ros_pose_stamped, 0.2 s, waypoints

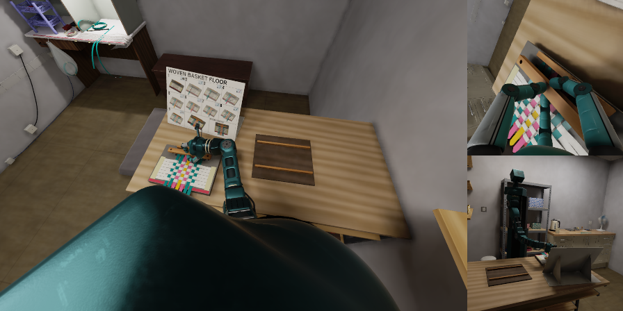R 248 523 69, -27 63 -73, 45 -59 -67, 13, tips 0 -6 148, 15 9 153, -18 10 153. Base. Head 44 58. Camera 79 48 766, 38 37 -85, 70 -71 0
pose: {position: {x: 0.2475, y: 0.5226, z: 0.0686}, orientation: {x: -0.890, y: -0.270, z: 0.041, w: 0.365}}
gripper: {position: 0.0127}
thumb: {thumb_x: 0.0000, thumb_y: -0.0058, thumb_z: 0.1477}
index: {index_x: 0.0152, index_y: 0.0088, index_z: 0.1525}
middle: {middle_x: -0.0179, middle_y: 0.0103, middle_z: 0.1526}
base: {forward: 0.0000, left: 0.0000, turn_left: 0.000}
head: {pan: 0.776, tilt: 1.016}

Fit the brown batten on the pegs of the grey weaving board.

pose: {position: {x: 0.2475, y: 0.5227, z: 0.0634}, orientation: {x: -0.890, y: -0.271, z: 0.041, w: 0.365}}
gripper: {position: 0.0000}
thumb: {thumb_x: 0.0000, thumb_y: -0.0052, thumb_z: 0.1474}
index: {index_x: 0.0006, index_y: 0.0006, index_z: 0.1450}
middle: {middle_x: -0.0030, middle_y: 0.0014, middle_z: 0.1451}
base: {forward: 0.0003, left: -0.0001, turn_left: 0.000}
